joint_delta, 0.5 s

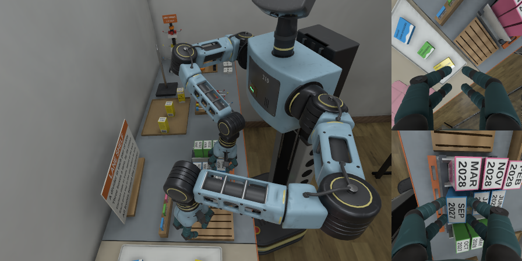R joints 101 -6 -109 106 -93 75 -46, 312 78 923, 17 -8 -98, 91 -37 19, 31, tips 19 -24 130, 19 23 131, -19 23 130, -19 -23 131. L joints 101 63 -99 101 -85 90 -119, 479 308 1017, 0 0 -100, -92 -40 0, 17, tips 19 16 131, 19 -16 131, -19 -17 131, -19 16 131. Torso joints 725. Base. Camera 490 596 1656, -14 -70 -70, -95 30 -12

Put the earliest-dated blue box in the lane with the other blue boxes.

R486494482494483486505485t500507498i500490498m500490497r500511497 L500500500500500500500501t500500500i500500500m500501500r500499500 B500500500
